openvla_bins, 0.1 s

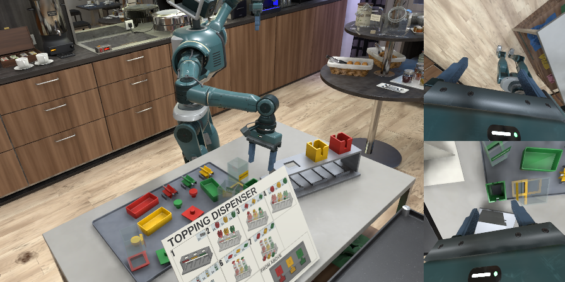R 170 76 1174, -5 92 40, -72 -31 62, 71. L 250 -629 1849, 6 86 50, -18 50 -84, 110. Base. Camera 831, -6 -86 -50

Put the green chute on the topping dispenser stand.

125 134 130 129 131 129 166 128 128 128 128 128 128 255 128 128 128
